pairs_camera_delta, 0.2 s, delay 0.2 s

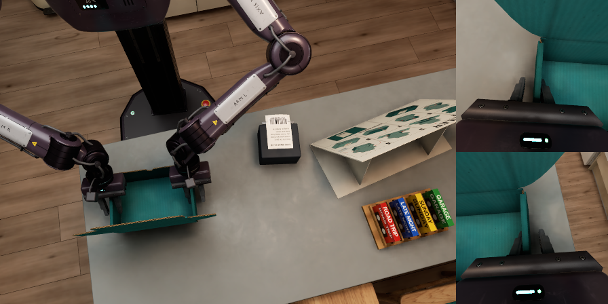R -340 171 1038, 5 77 63, -99 13 -9, 28. L -95 138 1049, 12 76 63, -99 16 -1, 28. Base. Camera 1075, 0 -32 -95

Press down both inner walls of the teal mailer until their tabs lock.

R: position x=-2 y=+2 z=+2 rotation rx=-0.9 ry=-0.5 rz=+0.2 grip=-1 | L: position x=+3 y=+0 z=+2 rotation rx=-0.9 ry=+0.5 rz=-0.2 grip=-1 | base forward=+0 left=+0 turn_left=+0.0
